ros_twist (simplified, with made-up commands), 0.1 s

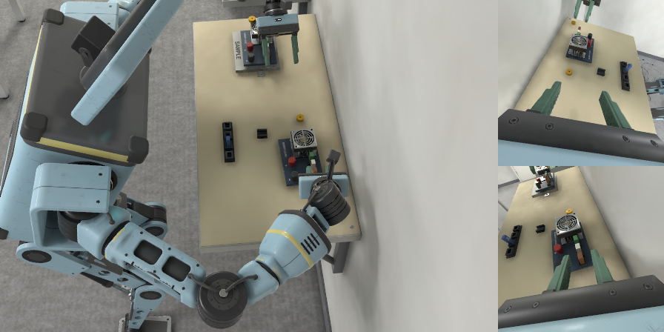R 588 -76 79, 5 82 -58, 100 -5 1, 35. L 533 273 119, 4 -81 -58, -100 -5 0, 68. Base. Camera 386 -881 1272, 2 57 -82, 100 -8 -3

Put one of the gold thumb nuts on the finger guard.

right_twist: {linear: {x: 0.018, y: -0.089, z: 0.002}, angular: {x: -0.06, y: -0.07, z: -0.61}}
right_gripper: {position: 0.044}
left_twist: {linear: {x: 0.000, y: 0.000, z: 0.000}, angular: {x: 0.00, y: 0.00, z: 0.00}}
left_gripper: {position: 0.068}
cmd_vel: {linear: {x: 0.000, y: 0.000}, angular: {z: 0.00}}
